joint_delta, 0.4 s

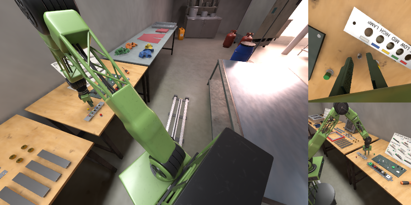R joints -11 39 112 0 29 116, 780 140 19, 0 0 -100, -96 26 0, 32. Torso joints 556. Base. Camera -1 141 676, 50 -46 -74, -68 -74 0

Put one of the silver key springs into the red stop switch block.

R499501501500498501500
